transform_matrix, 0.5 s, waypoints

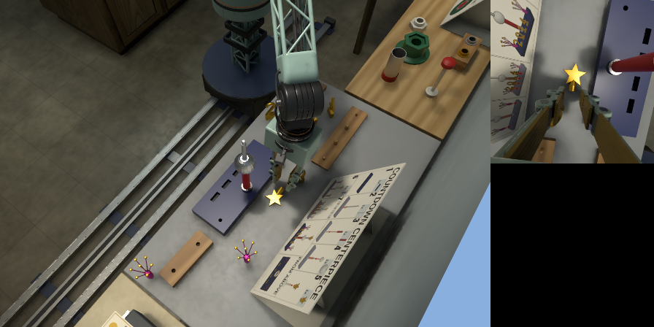R 729 -731 61, 0 -9 -100, -100 -4 1, 34. Base. Camera 980 -1179 1077, -32 36 -87, 79 61 -4
matrix: 0.044 -0.999 -0.002 0.729 -0.995 -0.044 -0.090 -0.731 0.090 0.006 -0.996 0.061; gripper: 0.034
base: 0.000 0.000 0.000

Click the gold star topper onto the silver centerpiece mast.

matrix: 0.035 -0.999 0.002 0.729 -0.994 -0.035 -0.107 -0.733 0.107 0.002 -0.994 0.029
